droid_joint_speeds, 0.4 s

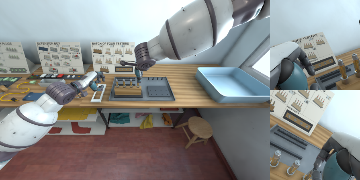R joints 154 25 -132 116 64 -55 105, 719 -25 154, 0 2 -100, 100 -7 0, 0, tips 23 44 134, 27 71 136, 9 55 79. L joints 42 51 -14 128 33 -45 43, 703 216 134, 45 -39 -80, -85 7 -51, 10, tips 24 -36 133, 26 -80 135, 9 -54 93. Torso joints 392. Base. Head 0 45. Camera 231 -1 544, 71 0 -71, 0 -100 0

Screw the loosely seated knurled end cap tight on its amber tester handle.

[-0.14, -0.42, 0.16, -0.45, 0.95, -1.02, 1.36, 1.00, 0.000, 0.000, 0.000, 0.000, 0.000, 0.000, 0.000, 0.000, 0.000, 0.01, 0.00, 0.00, 0.00, 0.00, -0.01, 0.00, 0.91, 0.000, 0.000, 0.000, 0.000, 0.000, 0.000, 0.000, 0.000, 0.000, -0.001, 0.000, 0.000, 0.000, 0.00, 0.00]
